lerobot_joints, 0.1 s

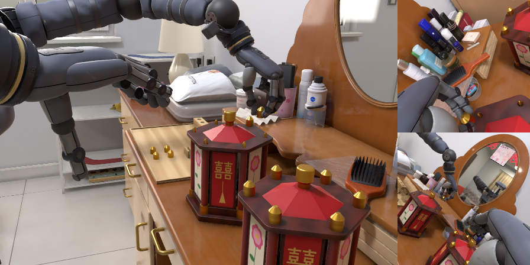R joints 77 109 -70 124 146 -42 -53, 401 -331 322, 34 37 -86, 58 64 50, 96, tips 15 -12 123, 21 106 124, 4 106 125, -13 107 122, -28 104 102. L joints 104 25 -105 78 90 -50 26, 661 50 237, -1 -1 -100, -86 52 0, 10, tips 16 -35 124, 23 -60 125, 6 -59 125, -10 -43 55, -22 -42 51. Torso joints 650. Base. Camera 464 -749 462, 7 94 -32, 100 -7 1
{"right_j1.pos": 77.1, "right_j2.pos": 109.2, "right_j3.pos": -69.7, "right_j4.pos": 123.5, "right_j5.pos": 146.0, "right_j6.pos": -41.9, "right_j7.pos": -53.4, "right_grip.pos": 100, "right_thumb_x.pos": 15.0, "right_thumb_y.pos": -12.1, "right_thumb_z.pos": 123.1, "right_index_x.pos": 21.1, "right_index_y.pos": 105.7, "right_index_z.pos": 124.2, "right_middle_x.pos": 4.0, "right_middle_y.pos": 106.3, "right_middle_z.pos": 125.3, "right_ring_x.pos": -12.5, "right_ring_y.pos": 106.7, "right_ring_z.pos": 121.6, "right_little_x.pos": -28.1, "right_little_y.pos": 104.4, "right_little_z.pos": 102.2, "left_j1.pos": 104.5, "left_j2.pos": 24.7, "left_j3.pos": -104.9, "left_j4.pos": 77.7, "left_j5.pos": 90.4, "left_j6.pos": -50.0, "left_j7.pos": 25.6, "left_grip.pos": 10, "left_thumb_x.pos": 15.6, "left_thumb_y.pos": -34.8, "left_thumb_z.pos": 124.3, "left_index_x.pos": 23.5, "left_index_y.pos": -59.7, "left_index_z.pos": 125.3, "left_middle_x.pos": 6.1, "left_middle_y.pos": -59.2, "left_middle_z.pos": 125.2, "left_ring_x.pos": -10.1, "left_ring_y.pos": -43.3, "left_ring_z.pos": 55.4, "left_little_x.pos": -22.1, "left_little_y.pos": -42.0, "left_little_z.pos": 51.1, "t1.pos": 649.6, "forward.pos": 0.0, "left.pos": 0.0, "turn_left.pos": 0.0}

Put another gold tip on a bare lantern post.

{"right_j1.pos": 77.1, "right_j2.pos": 109.3, "right_j3.pos": -69.5, "right_j4.pos": 123.8, "right_j5.pos": 145.9, "right_j6.pos": -41.9, "right_j7.pos": -53.2, "right_grip.pos": 100, "right_thumb_x.pos": 14.9, "right_thumb_y.pos": -12.0, "right_thumb_z.pos": 123.1, "right_index_x.pos": 21.1, "right_index_y.pos": 105.6, "right_index_z.pos": 124.2, "right_middle_x.pos": 3.9, "right_middle_y.pos": 106.3, "right_middle_z.pos": 125.3, "right_ring_x.pos": -12.6, "right_ring_y.pos": 106.7, "right_ring_z.pos": 121.6, "right_little_x.pos": -28.2, "right_little_y.pos": 104.3, "right_little_z.pos": 102.2, "left_j1.pos": 101.9, "left_j2.pos": 22.0, "left_j3.pos": -105.0, "left_j4.pos": 74.5, "left_j5.pos": 88.8, "left_j6.pos": -48.2, "left_j7.pos": 25.7, "left_grip.pos": 0, "left_thumb_x.pos": 16.6, "left_thumb_y.pos": -48.1, "left_thumb_z.pos": 120.1, "left_index_x.pos": 22.0, "left_index_y.pos": -52.5, "left_index_z.pos": 122.6, "left_middle_x.pos": 5.9, "left_middle_y.pos": -52.8, "left_middle_z.pos": 122.6, "left_ring_x.pos": -10.4, "left_ring_y.pos": -42.8, "left_ring_z.pos": 55.5, "left_little_x.pos": -21.7, "left_little_y.pos": -42.1, "left_little_z.pos": 51.2, "t1.pos": 649.6, "forward.pos": 0.0, "left.pos": 0.0, "turn_left.pos": 0.0}
